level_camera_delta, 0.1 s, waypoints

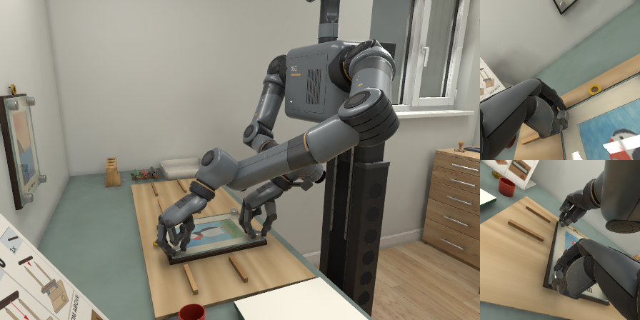R 48 383 772, -2 100 -1, -99 -2 -14, 13, tips 16 31 123, 25 61 124, 6 61 124, -14 43 56. L -152 382 689, -2 100 -2, 84 3 54, 13, tips 14 -32 123, 25 -62 124, 6 -60 124, -14 -43 56. Base. Camera 425, 0 23 97, 100 0 0

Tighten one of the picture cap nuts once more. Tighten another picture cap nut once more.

R500500501500502500487t509531487i499483493m500485493r500500500 L500500500500501500487t509469487i499518493m500513493r500500500 B500500500
